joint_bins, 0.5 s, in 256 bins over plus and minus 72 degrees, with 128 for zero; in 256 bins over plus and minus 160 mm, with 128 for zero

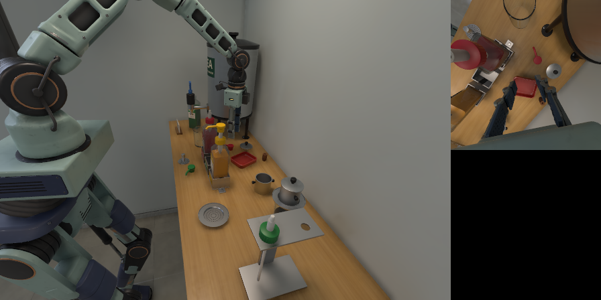R joints -43 46 -23 88 25 48 40, 531 279 136, 3 7 -100, 50 86 7, 49. Torso joints 409. Base. Camera 380 -491 510, 13 85 -52, 99 -13 4

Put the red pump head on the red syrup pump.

121 148 126 104 127 138 137 91 129 128 128 128
